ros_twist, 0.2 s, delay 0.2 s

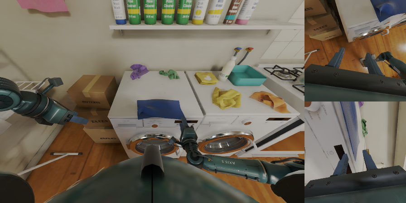R 438 -172 863, 98 0 -18, 18 -1 98, 41. L 355 295 1022, 35 -22 -91, -51 -86 1, 60. Base. Head 0 45. Camera 111 0 1357, 71 0 -71, 0 -100 0

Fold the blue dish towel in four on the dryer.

right_twist: {linear: {x: 0.064, y: 0.008, z: -0.013}, angular: {x: 0.00, y: -0.02, z: 0.00}}
right_gripper: {position: 0.029}
left_twist: {linear: {x: 0.000, y: 0.000, z: 0.000}, angular: {x: 0.00, y: 0.00, z: 0.00}}
left_gripper: {position: 0.060}
cmd_vel: {linear: {x: 0.000, y: 0.000}, angular: {z: 0.00}}
head: {pan: 0.00, tilt: 0.00}
